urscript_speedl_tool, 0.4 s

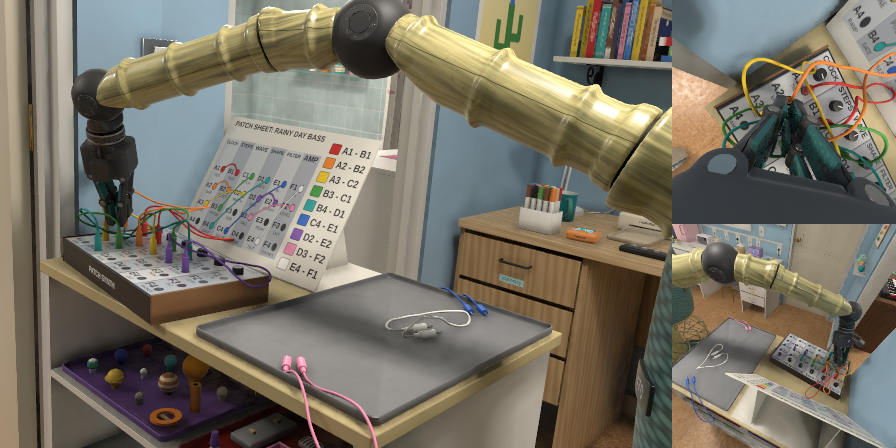R -377 295 1226, 3 93 37, 100 0 -8, 6. Base. Camera 1217, 2 23 97, 100 -8 0

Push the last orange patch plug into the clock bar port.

speedl(in_tool([0.000, 0.000, 0.000, 0.00, 0.00, 0.00]), a=5)
rq_move(255)
set_base([0.000, 0.000, 0.000])
